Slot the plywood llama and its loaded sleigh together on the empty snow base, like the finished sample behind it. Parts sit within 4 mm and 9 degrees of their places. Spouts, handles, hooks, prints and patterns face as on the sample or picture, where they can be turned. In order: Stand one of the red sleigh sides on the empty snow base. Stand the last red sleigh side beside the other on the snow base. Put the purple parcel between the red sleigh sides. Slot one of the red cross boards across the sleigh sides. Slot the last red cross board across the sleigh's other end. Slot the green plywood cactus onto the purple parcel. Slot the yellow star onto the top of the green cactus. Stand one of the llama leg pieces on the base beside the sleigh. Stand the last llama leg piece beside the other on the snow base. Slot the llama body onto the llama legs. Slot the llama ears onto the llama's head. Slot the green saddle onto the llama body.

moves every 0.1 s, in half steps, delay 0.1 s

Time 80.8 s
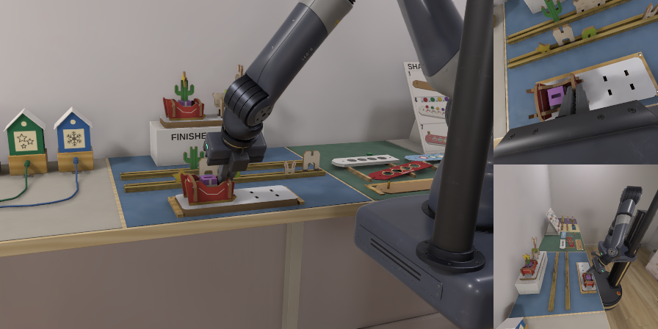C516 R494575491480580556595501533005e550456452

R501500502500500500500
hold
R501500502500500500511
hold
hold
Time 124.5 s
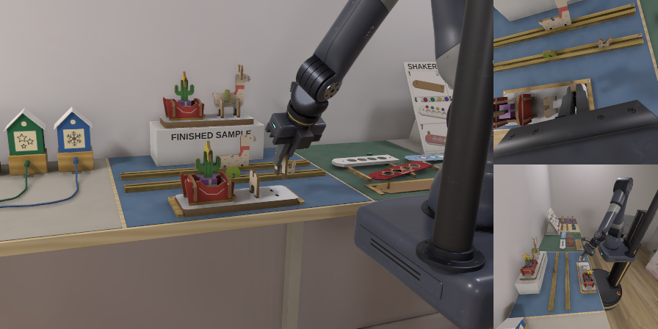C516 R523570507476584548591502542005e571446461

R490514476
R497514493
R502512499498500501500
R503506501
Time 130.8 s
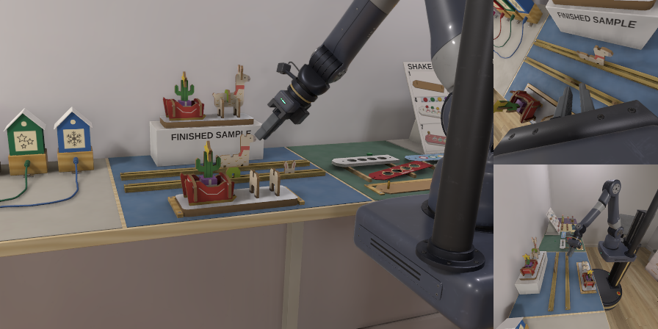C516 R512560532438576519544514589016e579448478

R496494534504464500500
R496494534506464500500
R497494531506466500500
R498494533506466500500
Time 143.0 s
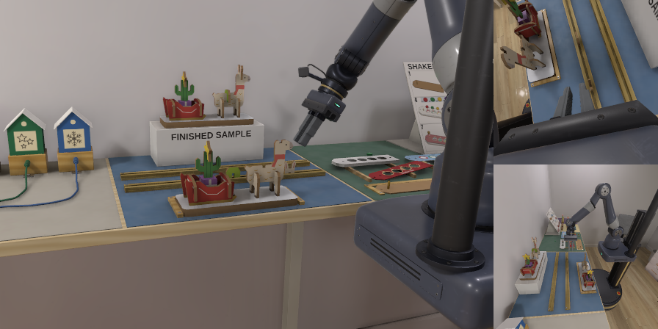C516 R537566536449584482467500594017e586453492

R510522535
R507518523
R502512510
R500506504
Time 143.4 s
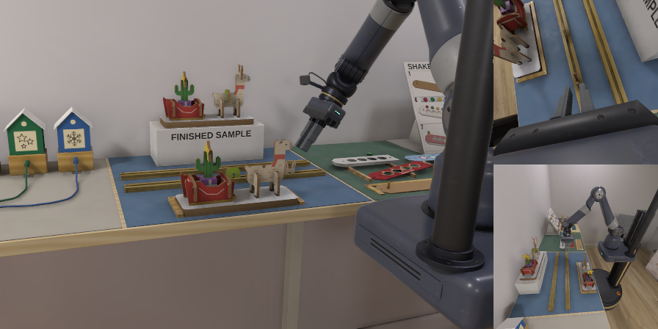C516 R538570543449584482467500594017e586459499

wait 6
R501498497
hold
hold
hold
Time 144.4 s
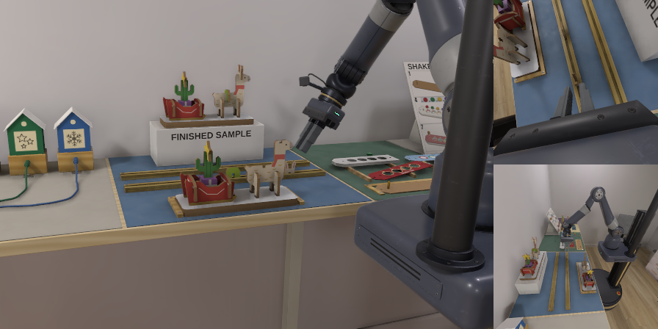C516 R538571543449584483467499594017e586459500

R491514495
R481532490500502500500
R477538490
R480534493
R484526493
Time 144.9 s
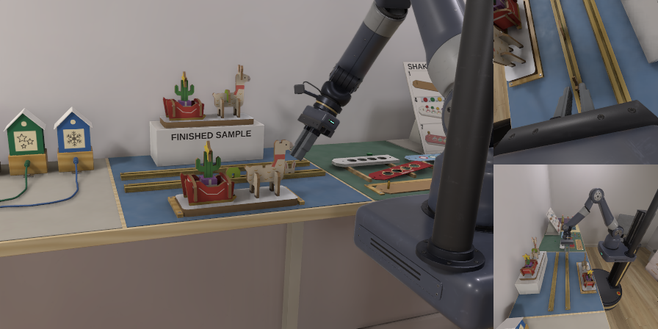C516 R534577542449584483468500595017e583462502

R489520494
R494510496
R499502498
hold
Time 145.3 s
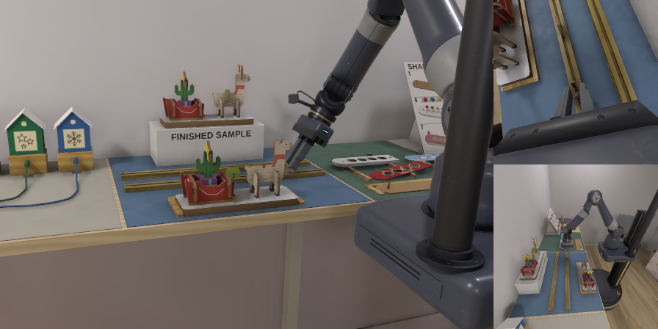C516 R532581541449584483468500595017e581465504

hold
R502498499500500500483
hold
hold
hold
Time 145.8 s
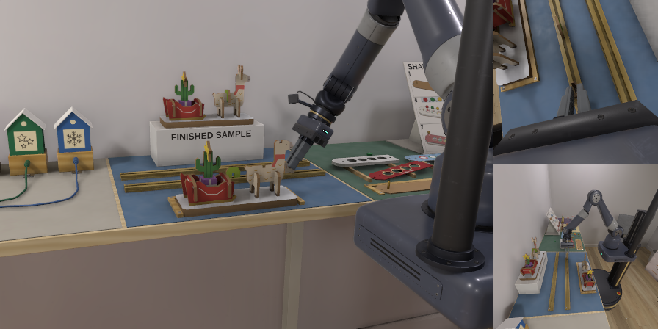C516 R532581541449584483468500595006e581465505

hold
hold
R501488497
R501466497503502501500
R498454494503510503500
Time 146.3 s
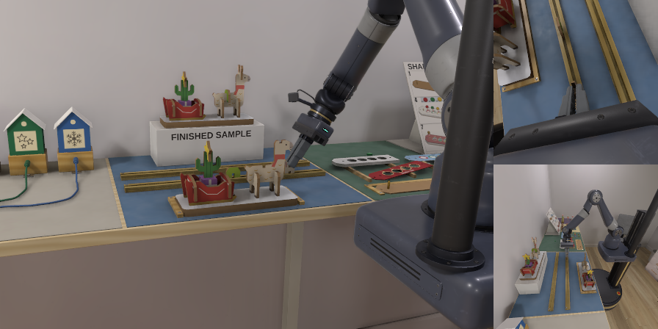C516 R532580541448584483468499595005e581464504

R494458485505524507500
R491466478505532507500
R492470475505534507500
R492472475505536507500
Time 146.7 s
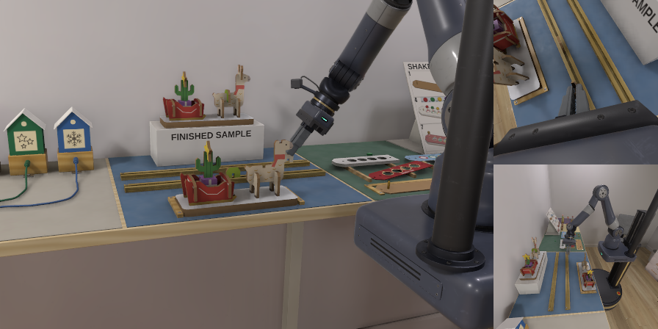C516 R530571538443582496487495599005e583456495

R493474477504536505500
R493474477503534503500
R493476477503534503500
R495476476506534504500
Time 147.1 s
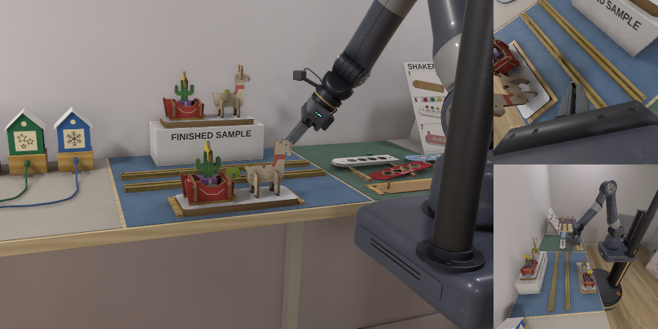C516 R528565533442580515514492599005e584449484

R495476476505534502500
R494476474505536502500
R494476474505536502500
R498476473503534501500
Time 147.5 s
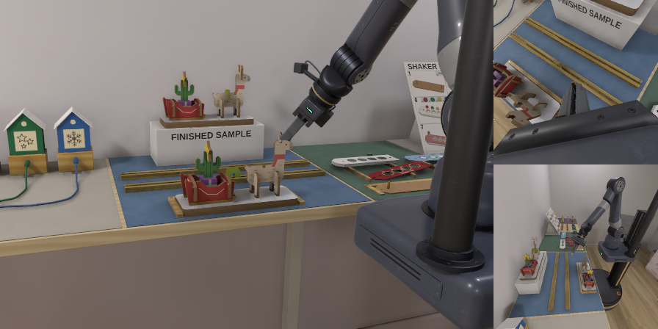C516 R527560527446578533540489591005e585444472

R498476473501536502500
R495476472501536502500
R494474470501536502500
R496474469499534503500
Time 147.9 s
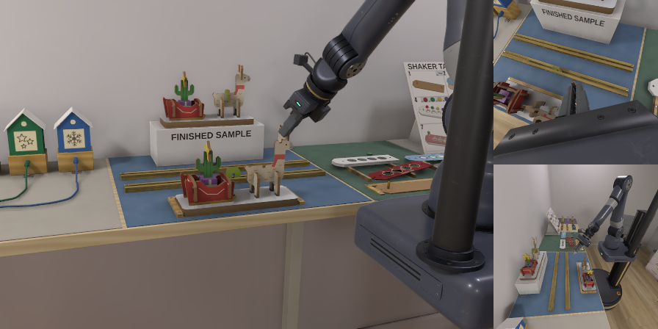C516 R526555521457577547564489576005e587441461

R496476469494534502500
R496476467493534503500
R495476465493534503500
R495476461491534504500
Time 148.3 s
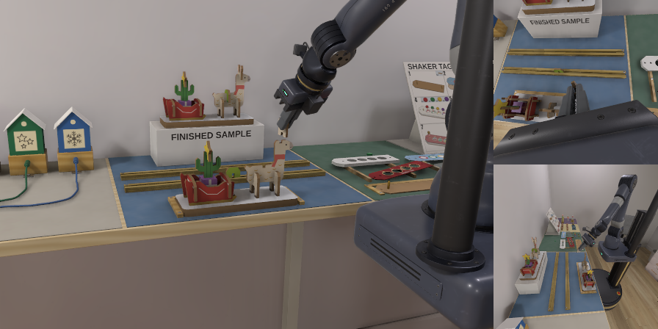C516 R525550513468578554582493557005e589440454

R494474459486532503500
R494478457486528501500
R492484458486524501500
R494496468490514502500
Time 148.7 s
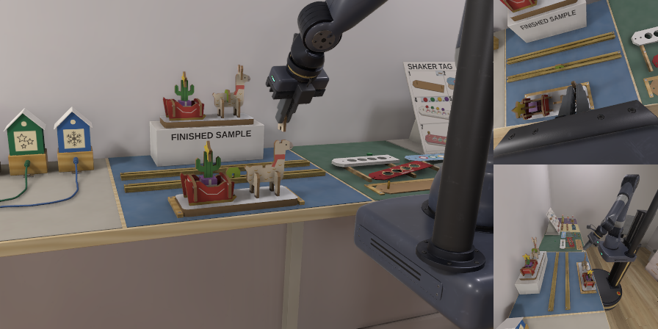C516 R523545504480583552593499537005e592439449

R498508484496506500500
R500512496
R501508502
R503504501
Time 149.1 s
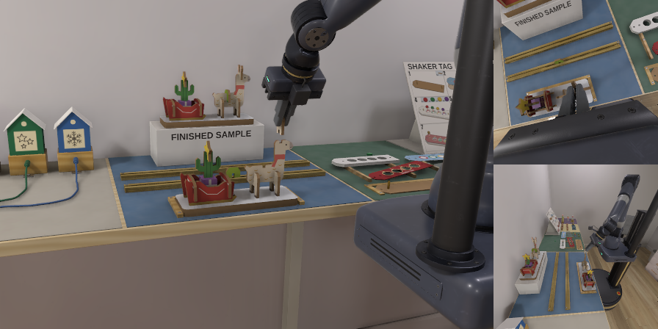C516 R522546500482585550595500532005e591439449

R503502501
hold
hold
hold
R502500499
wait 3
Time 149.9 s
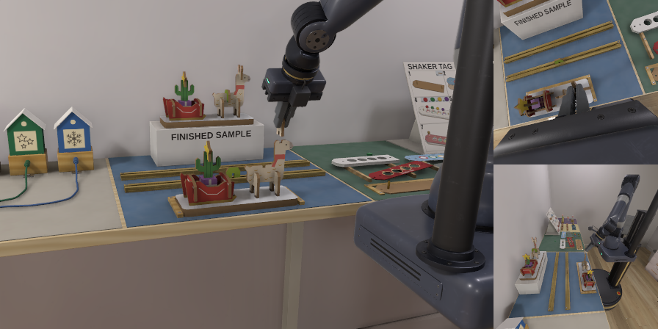C516 R523547500482584550595501533005e590439449

hold
hold
R503500503
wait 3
R502506499501500502500
R504510499
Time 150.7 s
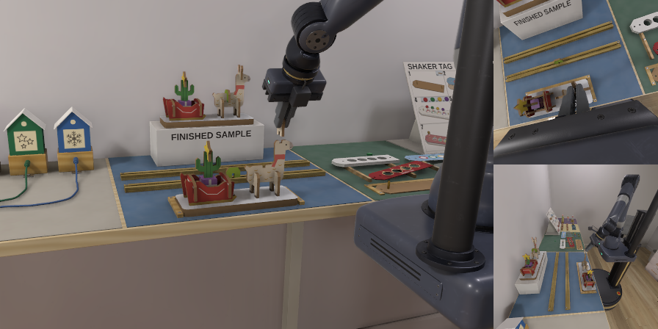C516 R523547501482584551595501533005e590439449

hold
hold
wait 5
R500504500
R500506500500498500500
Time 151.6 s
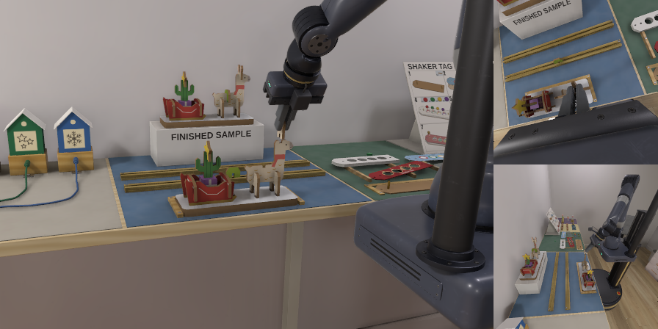C516 R523548500482584551595501533005e590439450

R500508500
R503508501
R502510499
R502512499
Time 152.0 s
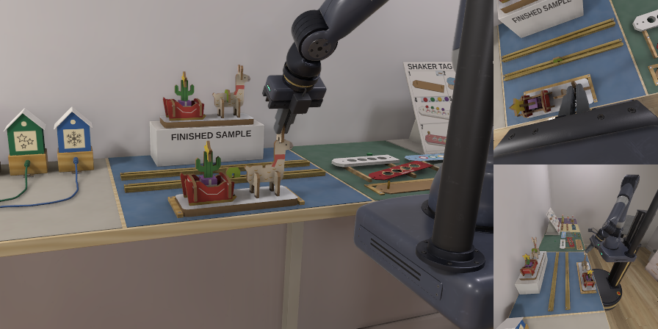C516 R523550500481584551594501533005e588440450

R502514499
R503514501498500501500
R503514501
R501512502
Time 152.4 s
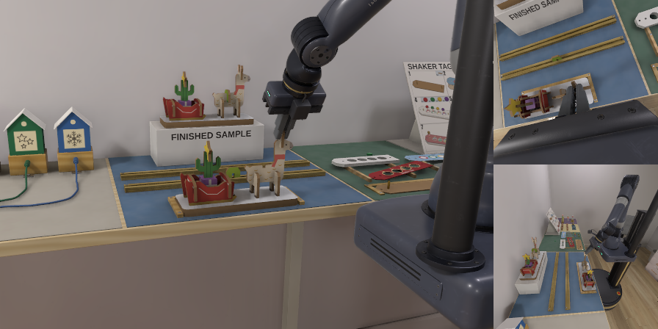C516 R523553500481584550594501533005e586440451

R503514501
R503518501
R503520501
R501518502
